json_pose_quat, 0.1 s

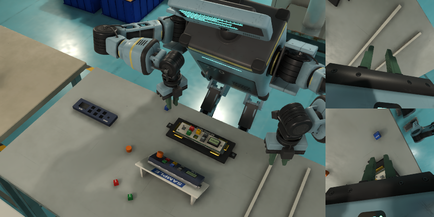R 376 -105 74, 0 0 -100, -92 39 0, 20. L 453 339 128, -1 0 -100, -49 87 0, 30. Base. Camera 1125 365 1042, -55 -38 -75, -54 84 -3
{"right": {"position": [0.376, -0.105, 0.074], "rotation": [0.002, -0.551, 0.835, -0.002], "gripper": 0.020}, "left": {"position": [0.453, 0.339, 0.128], "rotation": [0.004, 0.254, -0.967, -0.001], "gripper": 0.030}, "base": [0.000, 0.000, 0.000]}

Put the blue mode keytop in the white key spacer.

{"right": {"position": [0.359, -0.136, 0.072], "rotation": [-0.002, -0.666, 0.746, -0.002]}}
